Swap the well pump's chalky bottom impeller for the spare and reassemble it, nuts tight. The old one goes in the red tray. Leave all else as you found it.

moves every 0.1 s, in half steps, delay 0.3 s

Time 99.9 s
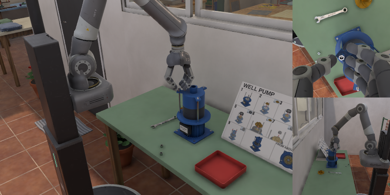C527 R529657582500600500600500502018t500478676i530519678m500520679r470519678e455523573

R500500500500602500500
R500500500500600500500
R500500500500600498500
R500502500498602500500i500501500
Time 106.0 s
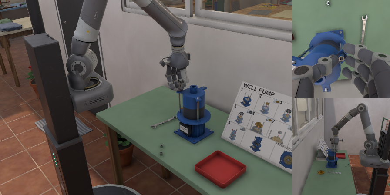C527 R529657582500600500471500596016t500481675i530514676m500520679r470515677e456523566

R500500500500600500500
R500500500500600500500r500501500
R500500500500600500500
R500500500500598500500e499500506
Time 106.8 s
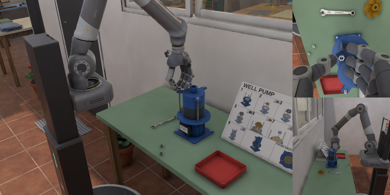C527 R529657582499600500594501533018t500478676i530519678m500520678r470519678e455523571

R500500500500602498500
R500500500500604500500
R500500500500604500500
R500500500500604500500
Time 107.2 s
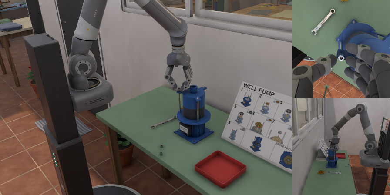C527 R529657582500600500586500448018t500478676i530519678m500520678r470519678e455524574

R498500500500604500500
R500502500500604500500
R500500500498604500500
R500500500498604500500
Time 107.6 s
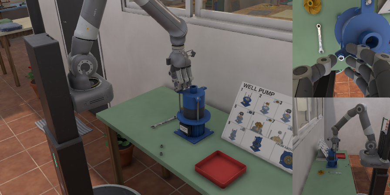C527 R529657582500600500532500405018t500478676i530519678m500520678r470519678e454524578

R500502500500604498500
R500504500500606498500
R500506500500606500500
R500508500500604500500
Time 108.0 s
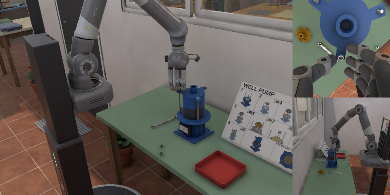C527 R529657582499600500454500411018t500478676i530519678m500520678r470519678e454524582

R500508500498578500500e504504516
R500504500500536500500
R500500500500508500500
hold
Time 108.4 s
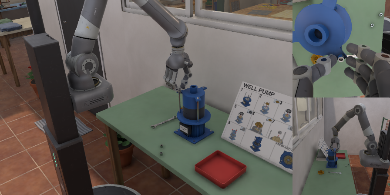C527 R529659582500600500405500469018t500478676i530519678m500520678r470519678e454526586

R500500500
Rt500505500i500495500m500495500r500496500
R500500500500498500500
R500500500500492500500t500505500r500496500
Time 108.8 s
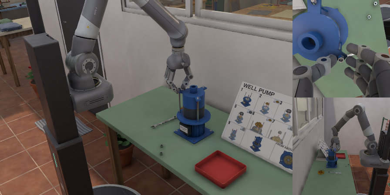C527 R529659582500600500403500478018t500478676i530519678m500520678r470519678e455525586

R500500500500484500500t500504500i500496500m500495500r500496500
R500500500500460500500t500503499i500500499m500499500r500500499
R500500500500424500500t500505497i500499499m500498499r500499499
R500500500500402500500t500507497i500498499m500497498r500499499
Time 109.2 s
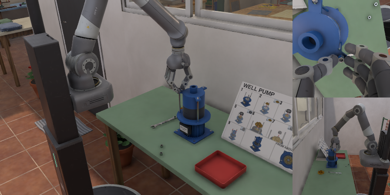C527 R529659582500600500404500471010t500482676i530514678m500516678r470515678e455525586

R498500498500396500500
R498500498500394502500t500507498m500496499r500498500
R498498498500394502500m500496499
R500500498500396500500i500499500
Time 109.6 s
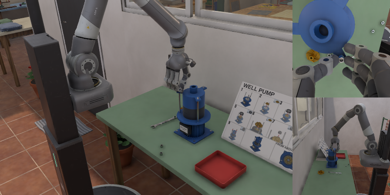C527 R530659582500600499435499424009t500484675i530513677m500516678r470514677e455525582

R498500498502396500500m500495499r500499500
R498498498500394502500i500499500r500499500
R499500496500394502500i500499500m500494498
R500500498500396500500t500507498i500499500m500493498r500499500
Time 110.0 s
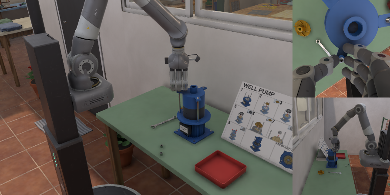C527 R529659582500600499510499401008t500484676i530511677m500516678r470512677e456524578

R500500498500396500500
R500500498500396502500r500499500
R502500498500398502500
R502500498500400500500i500499500m500492497r500499500
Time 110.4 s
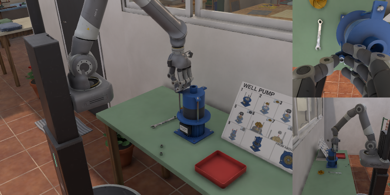C527 R529659582500600499579499439008t500485676i530510677m500516679r470512677e456524574

R502500498502400500500
R502500498500400502500t500506498
R502502498500400500500m500494498
R502502500500400500500t500505498i500501500r500501500
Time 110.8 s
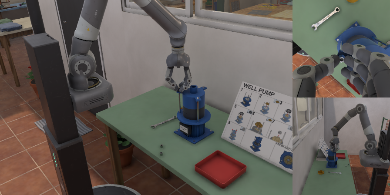C527 R529659582500600500598500522008t500485676i530509677m500516679r470511677e456524571

R502500500500400500500t500504498m500495498
R502500500500400502500
R500500500500400502500m500494498
R500500500500400500500t500506498m500493498r500499500
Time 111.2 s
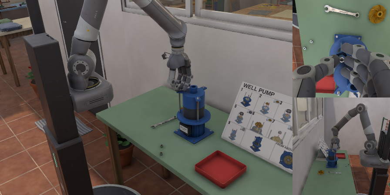C527 R529659582500600499563500578008t500485676i530509677m500516679r470511677e457524568

R500500500500400500500t500507498i500499500
R500500500500400500500m500492498
R500502502500398502500m500492497
R498502502500402502500t500506498m500493497
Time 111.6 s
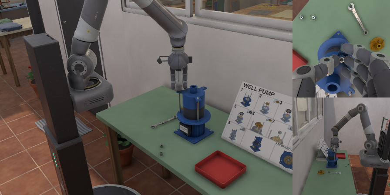C527 R529658582500600499491501600008t500485676i530510677m500516679r470511677e457524565

R498500500500436500500t500504498i500501500
R498500500500476500500m500494498r500501500
Rt500503499
hold
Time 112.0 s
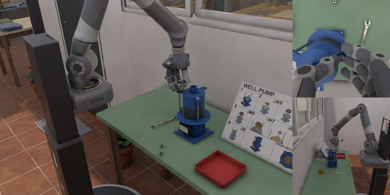C527 R530658582500600499427500568008t500485676i530509677m500516679r470510677e458524562

hold
R498500500500502500500t500502499m500498499
R500502500500506500500t500499500m500501500
R500498500500516500500t500498500i500502500m500502500r500502500
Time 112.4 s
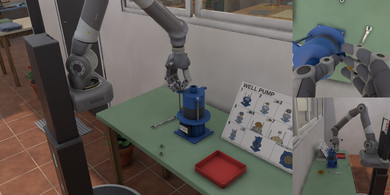C527 R529658582500600499424500565008t500484676i530510677m500516678r470511677e458524562

R500496500500530500500t500497500i500504500m500504500r500504500
R500492500500558500500t500496500i500505500m500505500r500505500
R500492500500588500500t500496500i500506501m500503500r500505501
R500494500500602498500i500506501m500501500r500505501
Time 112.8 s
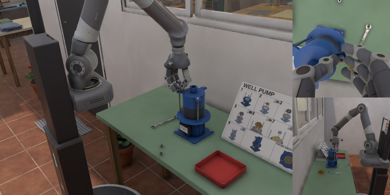C527 R529658582499600499437500578013t500482676i530512677m500519678r470513677e458524562

R500498500500604498500m500499500
R500500500500604500500
R500500500500604500500
R500500500500604500500
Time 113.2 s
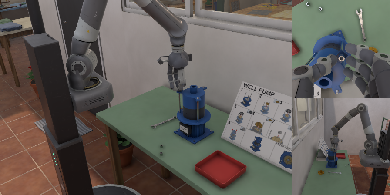C527 R529657582500600499509501600019t500478676i530518678m500520679r470518678e456523565

R500500500500604500500
R500500500500604500500
R500500500500604500500
R500500500500604498500e497500507
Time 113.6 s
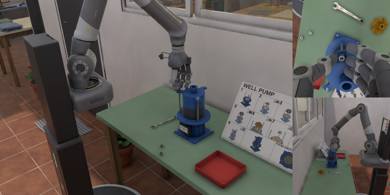C527 R529657582499600500571501570018t500478676i530519678m500520679r470519678e456523569

R500500500500604498500t500500499
R500500500500604500500
R500500500500604500500
R500500500500604500500
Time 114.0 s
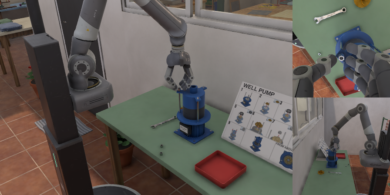C527 R529657582500600500600500498018t500478676i530519678m500520679r470519678e455523571

R500500500500604500500
R500500500500604500500
R500500500500604500500
R500500500500604500500
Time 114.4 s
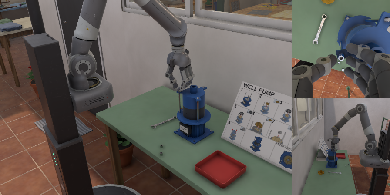C527 R529657582500600500568500427018t500478676i530519678m500520679r470519678e455523574

R500502500500602500500
R500502500498604500500
R498500500498604500500
R500502500500604500500
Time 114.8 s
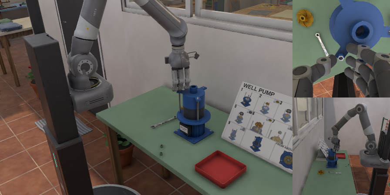C527 R529657582500600500486500401018t500478676i530519678m500520679r470519678e455524578

R500506500500604498500
R500508500498604500500
R500508500498598500500
R500506500500564500500
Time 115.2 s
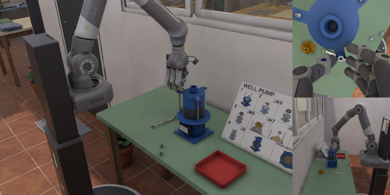C527 R529658582500600500425500434018t500478676i530519678m500520679r470519678e454524582

hold
hold
hold
Rt500503500i500498500m500496499r500497500
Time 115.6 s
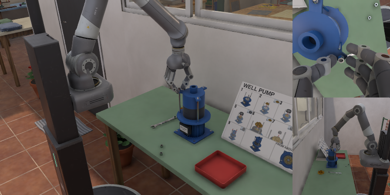C527 R529659582499600500403499477018t500478676i530519678m500520679r470519678e455525586

R500500500500496500500t500504500i500496500m500494499r500496500
R500500500500488500500r500496500
R500500500500474500500t500504500i500496500m500495500r500496500
R500498500500442500500t500501500i500501500m500501500r500501500
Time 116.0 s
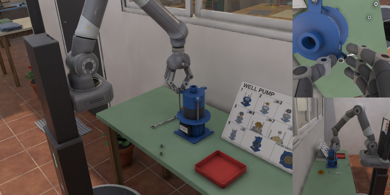C527 R529659582499600500403499475014t500480676i530517678m500517678r470517678e455525586

R500498500500412500500t500503499i500500499m500499500r500500499
R500500500500398500500t500506497i500499499m500497498r500499499
R500500500500394500500t500507497r500497499
R500500500500394500500i500498500m500495499e504496471
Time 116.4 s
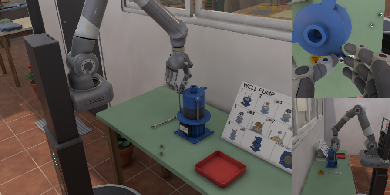C527 R529659582500600500422499437011t500481676i530515677m500516678r470515678e455525583

R498500498500396500500i500498500m500495499
R498500498502396502500
R500500498500394502500m500495498r500499500
R500500498500396500500
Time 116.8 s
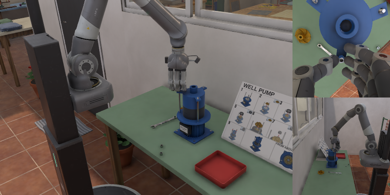C527 R529659582500600499501499400009t500483675i530513677m500516678r470513677e456524578

R500500498500396500500i500499500
R502500498500394502500
R500500500500396502500
R500498500502396500500m500495498
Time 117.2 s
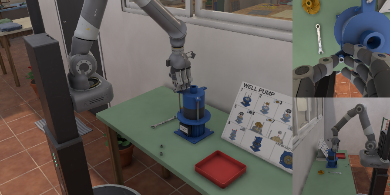C527 R529659582500600499573499432009t500483675i530512677m500515678r470512677e456524574

R500498498502396500500
R500500500500396500500m500494498
R500500500500394502500
R500500500500394502500
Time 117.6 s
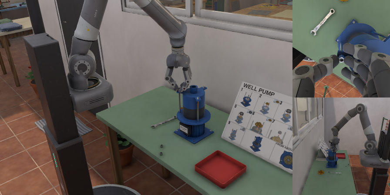C527 R529659582500600500600500495009t500484675i530512677m500516678r470512677e456524570

R500500500500396500500m500493498
R500500500500396500500
R500500500500396500500t500504499
R500500500500396500500
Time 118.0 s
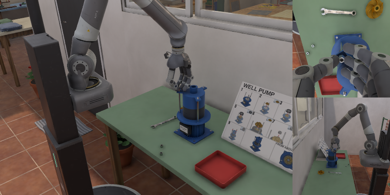C527 R529659582500600500573500569009t500484675i530512677m500516678r470511676e457524567

R500500500500394502500
R500500500500394502500t500505499
R500500500500396500500m500493497r500499500
R498500500500396500500
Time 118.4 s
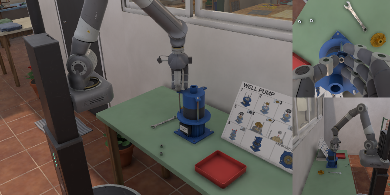C527 R530659582499600500491500600009t500484675i530512677m500516678r470511677e458524564

R498500500500404500500
R500500500500440500500
hold
R498500500500498500500
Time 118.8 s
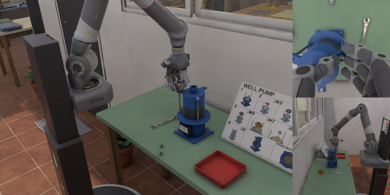C527 R530659582500600499426500568008t500484675i530512677m500516678r470511677e458524561

hold
Rt500504499i500499500m500494498
Rt500501499m500498499
R498500498500506500500t500499500i500501500m500501500r500501500
R498498498500518500500t500498500i500503500m500502500r500503500
R500496500500532500500t500497500i500505500m500504500r500504500
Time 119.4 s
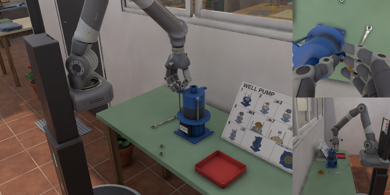C527 R530658582500600499424500565009t500484676i530512677m500516678r470510676e458524560

R500492500500562500500t500497500r500504500
R500490500500590500500i500503500m500502500r500504500
R500494500500602500500t500498500i500503501r500504501
R500498502500604500500t500498500i500503501r500504501
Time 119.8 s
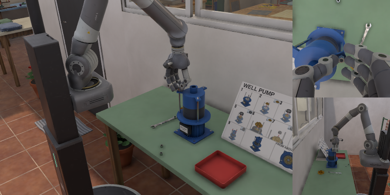C527 R529658582500600499445500584015t500481676i530515677m500519678r470514676e457524562

R502500502500602500500i500503501
R502500500500600500500r500502501
R500500500500598500500
R500500500500598500500
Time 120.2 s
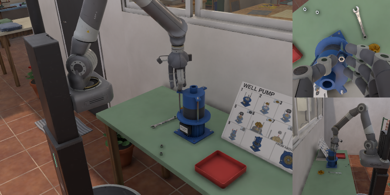C527 R529657582500600500511500599017t500479676i530518677m500520678r470517677e456523565

R500500500500600498500r500501500
R500500500500600498500
R500500500500598500500
R500500500500598500500e499500506
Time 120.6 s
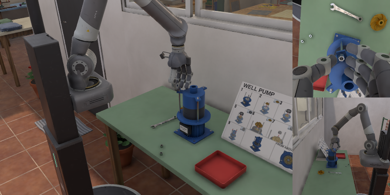C527 R529657582500600500583500556018t500478676i530519678m500520678r470519678e456523568

R500502498500600500500
R500500498500600500500
R498500500500600500500
R500500502500602500500
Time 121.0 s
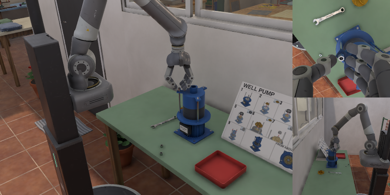C527 R529657582500600500599500484018t500478676i530519678m500520678r470520678e456523570

R500500500500604500500
R500500500500604500500
R500500500498604500500
R500500500498604500500
